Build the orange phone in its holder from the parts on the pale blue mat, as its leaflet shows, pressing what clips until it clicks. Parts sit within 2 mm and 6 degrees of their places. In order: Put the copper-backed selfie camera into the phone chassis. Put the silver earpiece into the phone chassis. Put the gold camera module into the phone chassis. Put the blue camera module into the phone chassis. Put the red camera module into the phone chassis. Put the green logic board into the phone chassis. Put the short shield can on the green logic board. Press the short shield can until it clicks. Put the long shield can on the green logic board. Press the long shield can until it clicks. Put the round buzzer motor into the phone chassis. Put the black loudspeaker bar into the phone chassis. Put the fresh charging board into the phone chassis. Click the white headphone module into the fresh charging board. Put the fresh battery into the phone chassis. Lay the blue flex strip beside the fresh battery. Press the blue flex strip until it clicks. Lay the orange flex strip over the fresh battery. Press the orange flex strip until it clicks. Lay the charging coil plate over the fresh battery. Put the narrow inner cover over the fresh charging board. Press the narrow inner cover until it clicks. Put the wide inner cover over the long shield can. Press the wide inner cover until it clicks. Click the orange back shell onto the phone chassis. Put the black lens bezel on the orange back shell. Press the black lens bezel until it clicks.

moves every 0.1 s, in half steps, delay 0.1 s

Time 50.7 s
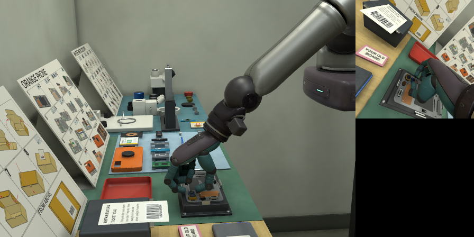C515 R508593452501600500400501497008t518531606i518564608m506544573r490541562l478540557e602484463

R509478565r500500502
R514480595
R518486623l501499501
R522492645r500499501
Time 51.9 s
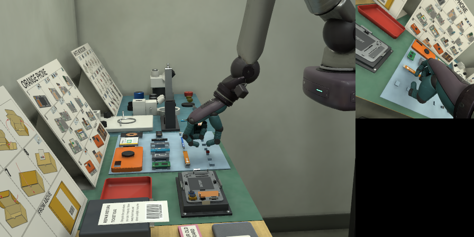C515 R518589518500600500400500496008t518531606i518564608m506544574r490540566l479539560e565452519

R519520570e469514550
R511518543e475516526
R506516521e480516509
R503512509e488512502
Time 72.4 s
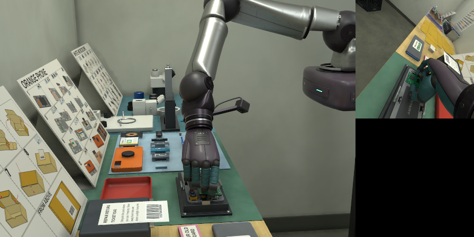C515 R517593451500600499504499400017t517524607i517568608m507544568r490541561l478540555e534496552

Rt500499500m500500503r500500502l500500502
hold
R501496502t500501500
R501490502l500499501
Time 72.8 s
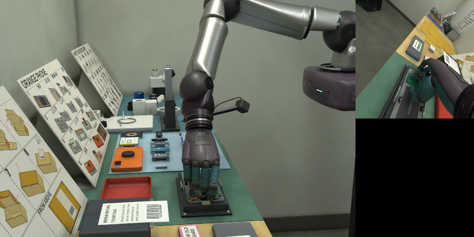C515 R517593451500600499504499400020t517522607i517570608m507544571r490541562l478540557e534496552

R501484502r500499501
R503482503m500500502r500500502
R503484501l501500501
R501488502m500500502r500500502
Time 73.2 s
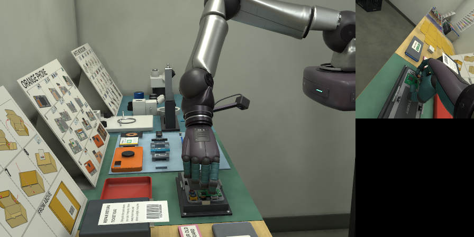C515 R518591451500600499504499400019t517523607i517570608m507544572r490541564l478539558e534495553

R501492502l501500501
Rm500500501l500500501
Rr500500501
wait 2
R501496508500506500500t500505500i500495500
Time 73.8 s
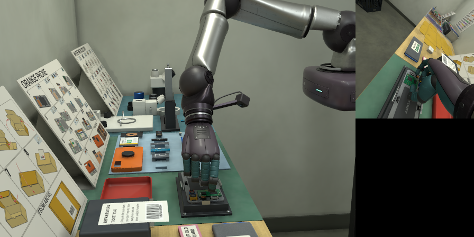C515 R517590451500600499504499400019t517523607i517570608m506544574r490540566l478539559e534494553

R502494516500512500500
R502494533500522500500
R504496552500534500500t500500499i500499499
R504496575500550500500t500501499i500498499m500500498r500500497l501500498
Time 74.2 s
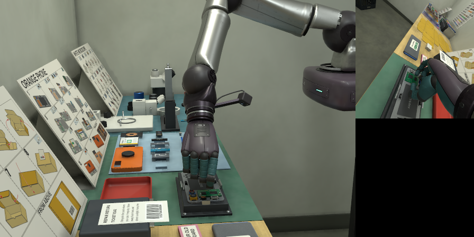C515 R517590455500600499495499400012t517528607i517566608m507544574r490541566l478539559e536490553

R507496593500562500500t500498499m499500500r499500500l501500500
R506496609500572500500t500500499i500497499m500500499r500500499l500500499
R504496616500578500500i500499500m500500501r500500501l500500501
R501496619500582500500t500503500i500499500m500500499r500500499l500500499
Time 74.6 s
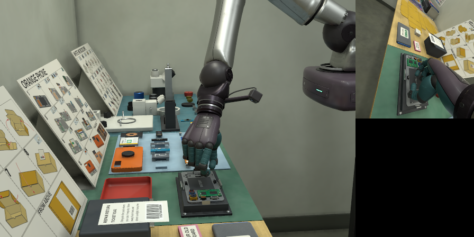C515 R519590471500600499458499409011t517527606i518564607m506544573r490540565l479539558e545469548

R499496620501582502500t501501501i500502501m500500501r500500501l500500501
R500496621501582502500
R501498623503582501500
R503498623502582499500m500500501
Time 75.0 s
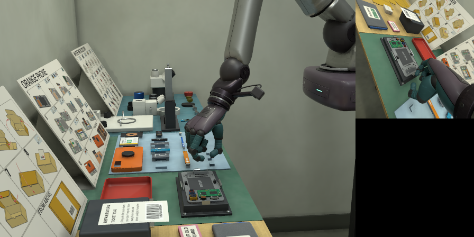C515 R518589492499600498419498441011t518529606i518565608m506544574r490540566l478539559e557455532

R504500620502582499500
R506500619502582499500
R506502619502582499500
R506502619502582499500
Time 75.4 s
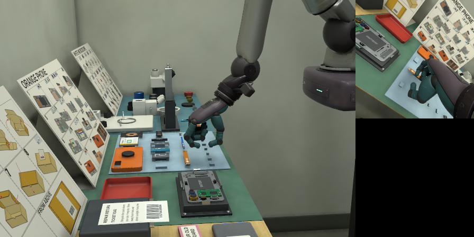C515 R518589514498600498401498488011t518528606i518565608m506544574r490540566l478539559e563451526

R506502619501582497500
R505502618501580497500
R507504617501580497500
R507504617501580497500
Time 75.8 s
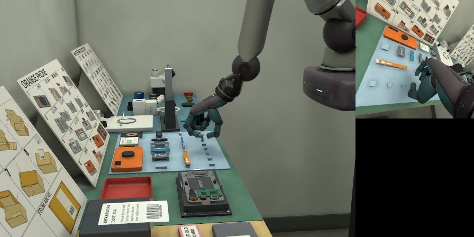C515 R519588532498600499405499532011t518528606i518565608m506544574r490540566l478539559e564451521

R505504613501580497500e494526449
R504504592501566497500
R504504569501548497500
R504504552501536497500
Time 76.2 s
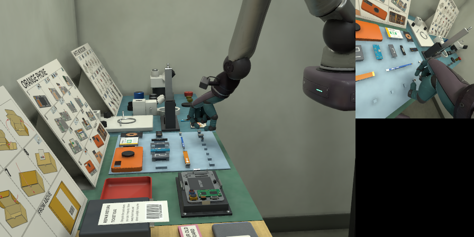C515 R520589554498600500434499575011t518528606i518565608m506544574r490540566l478539559e564454515

R505502547499532498500e497540439
R501502549500534500500e491532465
R498502565500544500500e472504540
R501504583500556500500
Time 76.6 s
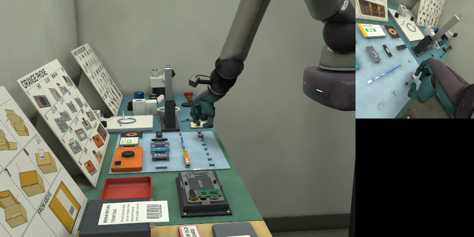C515 R520589563499600500451499587011t518528606i518565608m506544574r490540566l478539559e563460506

R505508590499560498500
R508516580499554498500
R506520557499542498500
R504522539499528498500
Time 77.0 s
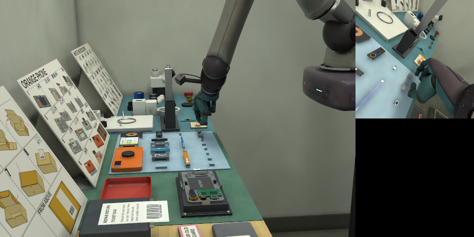C515 R520591577500600500483500599011t518528606i518565608m506544574r490540566l478539559e556459524

R502520523500516500500
R502514512
R501508504
hold
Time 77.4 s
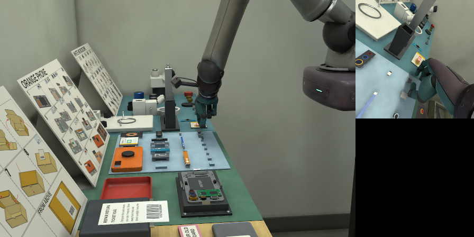C515 R520594581500600500493500600011t518528606i518565608m506544574r490540566l478539559e552462529

hold
hold
R503500501
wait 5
R502500499
hold
hold
hold
R498502501
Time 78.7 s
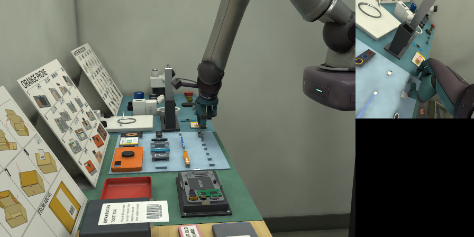C515 R520595581500600500493500600011t518528606i518565608m506544574r490540566l478539559e551463529

R497504499
R496510500
R496512500
R496514500497500499500
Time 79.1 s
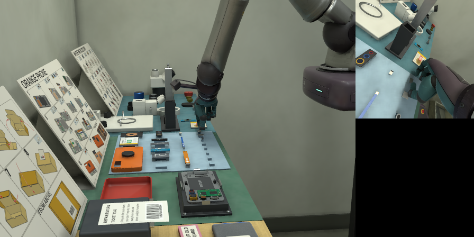C515 R519596581500600500493500600011t518528606i518565608m506544574r490540566l478539559e550463529

R498514501
R501510502
R501506502
hold
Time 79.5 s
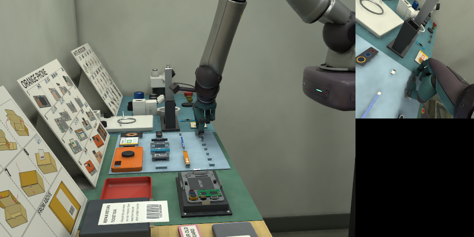C515 R519598581501600499493501600011t518528606i518565608m506544574r490540566l478539559e549465529

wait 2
Rt499505500i500495500
hold
Ri501495500
Ri501495500
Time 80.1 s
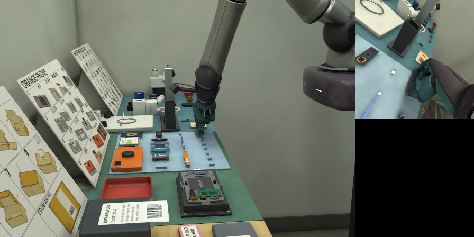C515 R519598581500600499493501600006t517532607i518562608m506544574r490540566l478539559e549466529

Ri501495500
Rt500498500i500495500
Rt501499499i500499499
Rt501500499m500500498r500500499l501500499
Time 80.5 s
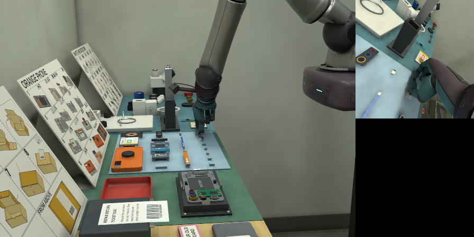C515 R519598581500600499493501600003t517532607i519557609m506544574r490540566l478539559e549465529

R502500499t500502499i500498499m500500497r500500498l501500498
Rr500500497
R503498501t500502500m500500498l500500498
R503496501e501502491
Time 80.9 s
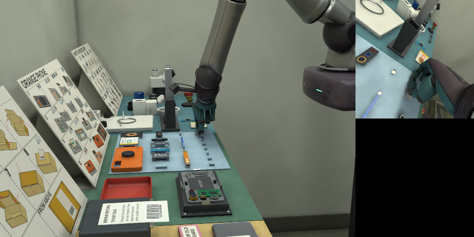C515 R519598581500600499493501600003t517532606i518557608m506544572r490540564l479539558e549466529

R503490501m500500499e504496492
R503482501e510488498
R501474497501498502500e517478505
R501466491501494502500e524472502
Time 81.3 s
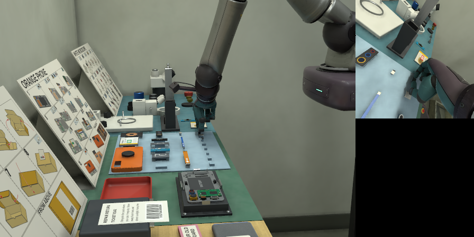C515 R519597581500600499493501600003t518533607i518557609m506544571r490540563l479539557e549465528

R500464477500484500500e528468490
R500464460500472500500
R499470441500458500500
R499478422500446500500
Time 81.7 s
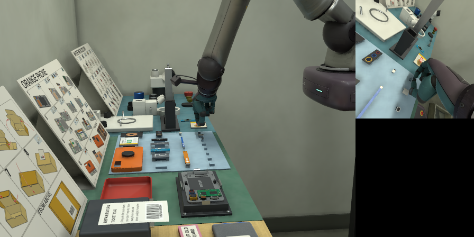C515 R519591577500600500484500599003t518533607i518557609m506544571r490540563l479539557e554459527

R499486415500442500500
R500494423500446500500e542522378
R504500437499454498500e533514415
R504500441499460498500e518488491
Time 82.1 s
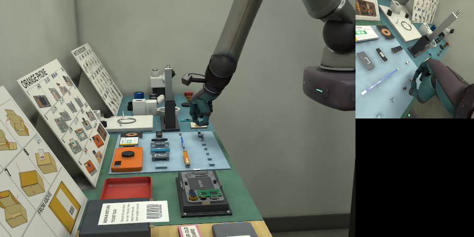C515 R518588563500600500453500588003t518533607i518557609m506544571r490540563l479539557e562458511

R501498434500454500500e507462555
R496498414499438503500e504456575
R495496393499424503500e504464569
R495496382499418503500e502474559
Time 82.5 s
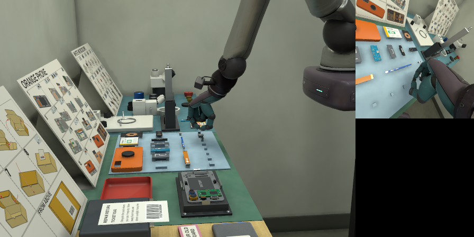C515 R518588551501600501429500571003t518533607i518557609m506544571r490540563l479539557e564454513

R494496381498418501500e499482549
R497498382498418501500e496490542
R498498384498418501500e492494537
R498498384498416501500
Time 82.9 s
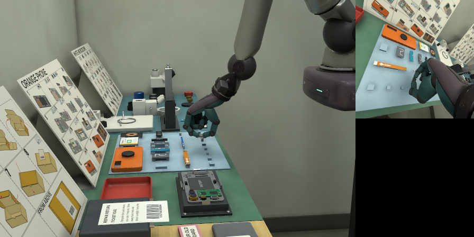C515 R517588530501600501404500528003t518533607i518557609m506544571r490540563l479539557e565451522

R496498384498416501500
R496498384498418501500
R496498386498418501500
R498498386498418501500
